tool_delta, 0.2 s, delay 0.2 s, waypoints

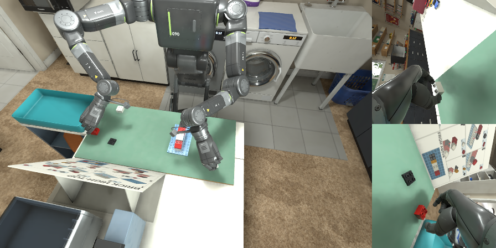R -456 717 499, -58 81 11, -17 0 -98, 31, tips 15 15 125, 15 78 125, 7 43 74, -10 41 66, -21 39 59. L 106 713 313, 48 88 3, -6 0 100, 15, tips 15 -26 124, 15 -67 125, 7 -44 64, -10 -41 57, -22 -41 52. Base. Camera 781, -1 81 58, 100 1 0

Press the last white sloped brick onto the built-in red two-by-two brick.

R500500500499500500499t499500500i500499500m500500498r500500500l500500500 L508523478516500530487t501484495i502516496m500499499r500497499l500500500 B500501500
